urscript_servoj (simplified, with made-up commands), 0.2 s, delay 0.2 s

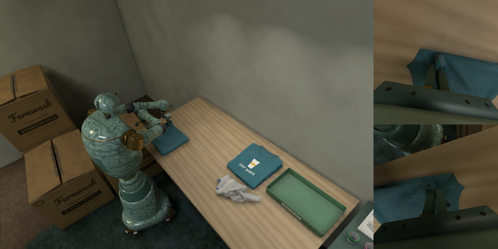R joints 68 -9 -88 74 103 -118 138, 378 93 53, -5 -12 -99, 26 96 -13, 5. L joints 72 5 -75 51 99 -97 -123, 567 41 52, -4 -11 -99, -26 -96 11, 6. Torso joints 345. Base. Camera -388 -1251 1428, 50 55 -67, 64 -76 -14
right: servoj([1.1844, -0.1581, -1.5301, 1.2994, 1.7917, -2.0676, 2.4159])
right: rq_move(243)
left: servoj([1.2627, 0.0908, -1.3164, 0.8845, 1.7326, -1.6964, -2.1417])
left: rq_move(241)
set_torso([0.345])
set_base([0.000, 0.000, 0.0000])

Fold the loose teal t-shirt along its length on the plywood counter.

right: servoj([1.1606, -0.2003, -1.5352, 1.2177, 1.7477, -2.0407, 2.3630])
right: rq_move(241)
left: servoj([1.2373, 0.1040, -1.3045, 0.8646, 1.7149, -1.6552, -2.1976])
left: rq_move(240)
set_base([0.000, 0.000, 0.0004])
